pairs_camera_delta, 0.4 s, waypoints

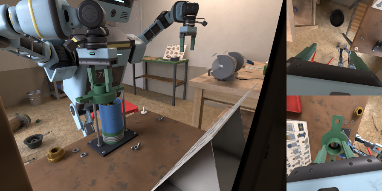R -135 -28 522, 3 94 33, -92 -10 37, 48. L 258 -272 942, 2 94 34, -68 27 -68, 110. Base. Camera 422, -2 -94 -34

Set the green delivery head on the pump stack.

R: position x=-1 y=-32 z=+84 rotation rx=+0.5 ry=+0.0 rz=-0.1 grip=-12 | L: position x=+0 y=+0 z=+1 rotation rx=+0.0 ry=+0.0 rz=+0.0 | base forward=+0 left=+0 turn_left=+0.0
